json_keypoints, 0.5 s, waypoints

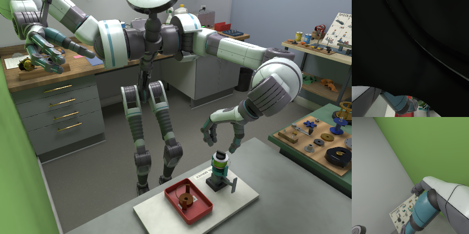R 595 -349 518, 57 73 -38, 82 -54 19, 119, tips 21 -14 152, 30 130 154, 6 130 155. L 725 47 208, 2 -4 -100, 86 52 0, 51, tips 21 -22 153, 34 -94 155, 9 -94 154. Base. Camera 1271 -335 735, -78 31 -54, 37 93 0
{"right": {"points": [526.7, -436.7, 563.6, 538.1, -311.7, 504.6, 652.0, -387.1, 530.6], "thumb": [21.4, -13.6, 151.9], "index": [29.9, 129.6, 153.6], "middle": [5.8, 130.3, 154.5]}, "left": {"points": [722.7, 52.2, 328.3, 755.8, 65.5, 208.2, 694.6, 28.6, 208.6], "thumb": [21.2, -22.4, 153.0], "index": [33.9, -94.0, 154.7], "middle": [9.0, -94.4, 154.3]}, "base": [0.0, 0.0, 0.000]}

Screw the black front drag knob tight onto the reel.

{"right": {"points": [526.6, -436.0, 563.8, 538.1, -311.1, 504.7, 651.8, -386.6, 530.8], "thumb": [21.2, -13.5, 151.9], "index": [30.0, 129.5, 153.6], "middle": [5.7, 130.2, 154.5]}, "left": {"points": [698.9, 71.4, 360.2, 735.8, 84.5, 239.9, 696.5, 14.8, 247.1], "thumb": [21.1, -18.4, 153.0], "index": [33.8, -97.8, 154.7], "middle": [9.0, -97.6, 154.4]}}
